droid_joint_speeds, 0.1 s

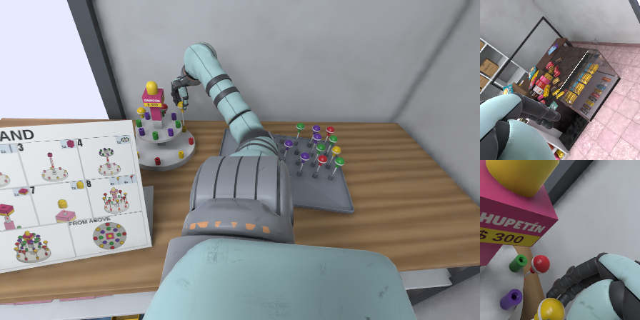R joints -8 56 56 80 77 -96 28, 263 -758 136, 1 2 -100, 73 -68 -1, 21, tips 13 22 104, 20 55 105, 6 56 105. L joints 106 93 -55 112 135 -113 84, 416 291 456, 1 0 -100, -100 0 -1, 81, tips 13 10 103, 18 -89 104, 3 -90 105. Torso joints 282. Base. Head -85 44. Camera 43 -83 564, 1 -72 -69, -99 -9 9

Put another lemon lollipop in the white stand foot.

[0.07, 0.04, -0.04, -0.14, -0.05, 0.07, -0.09, 0.93, 0.000, 0.000, 0.000, 0.000, 0.000, 0.000, 0.000, 0.000, 0.000, 0.01, 0.00, 0.00, 0.00, 0.01, -0.01, 0.01, 0.00, 0.000, 0.000, 0.000, 0.000, 0.000, 0.000, 0.000, 0.000, 0.000, 0.000, 0.000, 0.000, 0.00, 0.00, 0.00]
